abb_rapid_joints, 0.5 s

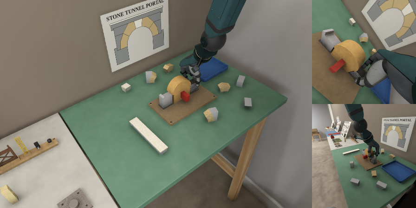R joints 47 65 96 -12 -15, 447 -402 54, -18 -4 -98, 82 -56 -13, 22, tips 15 21 124, 15 72 125, 7 44 74. Torso joints 869. Base. Camera 360 356 655, 22 -69 -69, -97 -25 -5
MoveAbsJ [46.7,65.2,96.5,-12.1,-15.0], vmax, fine, tool0;
g_MoveTo 21.6;
Set_thumb [14.9,21.2,124.3];
Set_index [15.4,72.0,125.1];
Set_middle [6.6,43.5,74.0];
Set_torso [868.9];
Set_base [0.0,0.0,0.0];

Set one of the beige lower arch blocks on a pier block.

MoveAbsJ [46.5,53.2,118.1,-25.6,0.4], vmax, fine, tool0;
g_MoveTo 22.9;
Set_thumb [15.2,20.9,124.3];
Set_index [14.5,72.9,125.1];
Set_middle [6.6,43.7,73.7];
Set_base [0.3,0.0,0.0];
